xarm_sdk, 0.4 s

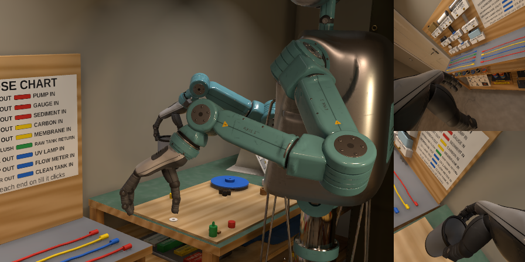R 568 -159 258, 0 0 -100, 100 -2 0, 69, tips 15 5 124, 24 88 125, 7 89 125. L 247 500 278, 0 1 -100, -87 -50 0, 77, tips 15 -1 124, 24 -93 126, 7 -93 126. Base. Camera -258 1374 658, 42 -89 -21, -90 -43 3
right.set_servo_cartesian([567.8, -158.7, 258.4, 179.8, -0.1, 89.1])
right.set_gripper_position(609)
right.move_thumb(15.4, 4.8, 124.5)
right.move_index(23.9, 88.5, 125.2)
right.move_middle(6.8, 88.6, 124.8)
left.set_servo_cartesian([246.7, 499.9, 278.4, -179.9, 0.3, -60.0])
left.set_gripper_position(681)
left.move_thumb(15.4, -1.1, 124.4)
left.move_index(24.2, -92.7, 125.7)
left.move_middle(6.6, -93.2, 125.5)
base.move(0.0, 0.0, 0.0)

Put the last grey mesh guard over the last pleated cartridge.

right.set_servo_cartesian([534.2, -209.8, 336.8, 180.1, 0.0, 82.2])
right.set_gripper_position(477)
right.move_thumb(16.1, 15.8, 124.4)
right.move_index(23.6, 82.6, 125.3)
right.move_middle(6.8, 83.8, 124.3)
left.set_servo_cartesian([246.5, 499.7, 278.6, -179.9, 0.3, -60.0])
left.set_gripper_position(680)
left.move_thumb(15.4, -1.2, 124.5)
left.move_index(24.1, -93.5, 125.6)
left.move_middle(6.6, -93.1, 125.5)
